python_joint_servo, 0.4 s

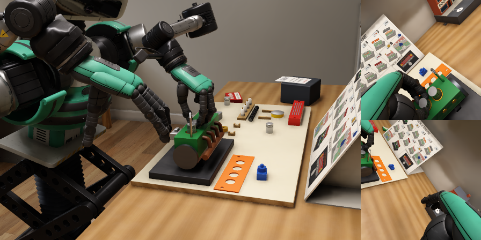R joints 122 93 -76 107 107 -83 -12, 458 -398 1028, 0 1 -100, 87 50 1, 96, tips 15 -12 123, 21 106 124, 4 106 125, -13 107 122, -28 104 102. L joints 122 23 -91 118 70 -85 86, 454 -54 930, -1 1 -100, -98 18 1, 11, tips 14 -33 124, 25 -59 125, 5 -58 125, -10 -43 56, -22 -42 51. Torso joints 142. Base. Camera 759 -907 1256, -35 87 -34, 93 36 -6
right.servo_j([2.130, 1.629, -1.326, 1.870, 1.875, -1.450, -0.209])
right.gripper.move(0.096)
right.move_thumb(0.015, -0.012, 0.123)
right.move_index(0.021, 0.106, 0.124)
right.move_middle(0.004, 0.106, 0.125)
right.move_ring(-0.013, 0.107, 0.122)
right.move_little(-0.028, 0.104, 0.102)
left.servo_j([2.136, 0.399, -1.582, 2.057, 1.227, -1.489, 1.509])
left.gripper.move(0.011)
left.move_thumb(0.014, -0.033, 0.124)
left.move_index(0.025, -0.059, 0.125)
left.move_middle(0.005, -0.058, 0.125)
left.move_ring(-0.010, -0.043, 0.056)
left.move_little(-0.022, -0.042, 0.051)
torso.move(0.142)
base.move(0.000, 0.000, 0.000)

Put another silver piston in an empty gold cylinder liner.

right.servo_j([2.130, 1.627, -1.327, 1.868, 1.875, -1.449, -0.210])
left.servo_j([2.130, 0.400, -1.588, 2.061, 1.218, -1.485, 1.514])
left.gripper.move(0.000)
left.move_little(-0.022, -0.042, 0.050)
